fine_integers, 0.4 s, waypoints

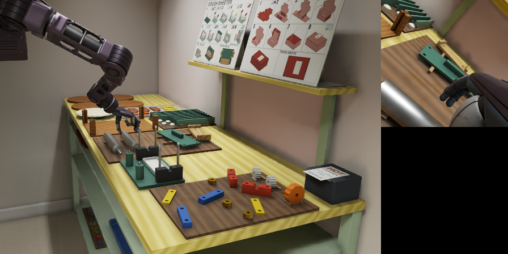R 479 -105 75, 13 -5 -99, 93 -34 14, 50, tips 13 8 105, 20 71 105, 5 71 105, -8 34 56, -18 33 50. Base. Camera -346 -1313 486, 68 69 -26, 72 -69 3
47931,-10497,7475,24760,17386,1166,5045,1264,781,10455,1970,7092,10520,542,7079,10496,-832,3399,5567,-1782,3288,5025,0,0,0

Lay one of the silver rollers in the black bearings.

48325,-10632,2636,24768,17389,1192,5086,1272,822,10451,1967,7023,10520,543,7092,10496,-838,3330,5546,-1747,3217,4983,2,-5,1
